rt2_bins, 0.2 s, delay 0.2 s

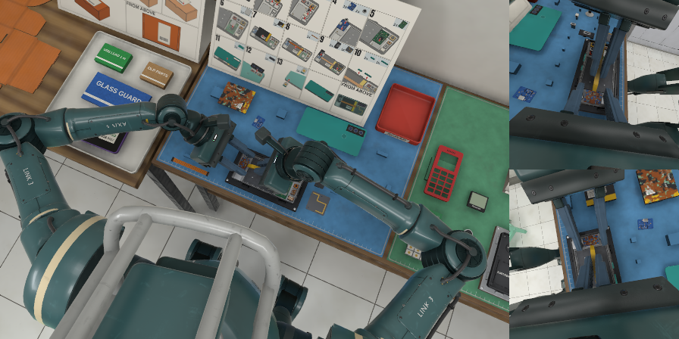R 384 43 43, 1 49 -87, 100 -1 1, 7. L 385 85 31, -1 -77 -64, -100 1 1, 37. Base. Camera 128 -62 949, 26 12 -96, 40 -92 -1

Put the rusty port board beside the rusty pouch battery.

0 128 128 128 128 128 128 255 128 128 128 128 128 128 194 128 128 128
